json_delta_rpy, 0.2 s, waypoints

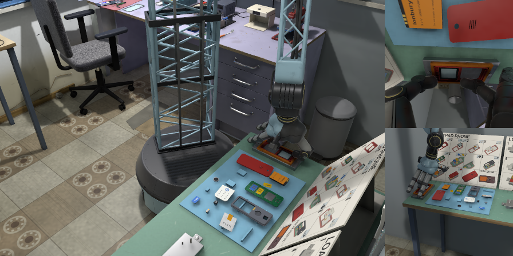R 660 173 32, -17 24 -95, -83 -56 1, 46, tips 0 -36 158, 30 121 160, 0 34 160, -30 124 158. Camera 1421 -356 798, -77 20 -61, 26 97 0

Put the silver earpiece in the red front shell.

{"arm": {"position": {"x": 0.1, "y": 0.2, "z": 6.0}, "thumb": {"thumb_x": 0.0, "thumb_y": -0.6, "thumb_z": -0.3}, "index": {"index_x": 0.0, "index_y": 4.3, "index_z": -4.2}, "middle": {"middle_x": 0.0, "middle_y": -0.3, "middle_z": -0.1}, "ring": {"ring_x": 0.0, "ring_y": 0.6, "ring_z": -0.5}}}
